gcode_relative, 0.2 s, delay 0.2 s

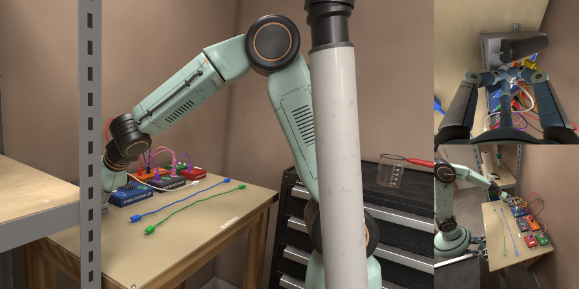R 544 142 53, 65 -11 -76, 67 -39 63, 7, tips 0 -8 143, 12 5 145, -13 5 145. Base. Camera -112 595 356, 53 -83 -19, -83 -55 8

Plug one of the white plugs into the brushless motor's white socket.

G91 G1 X0.4 Y-0.3 Z-2.3 A0.0 B0.0 C0.0 S0.0
M100 (thumb) 0.0 -1.4 1.3
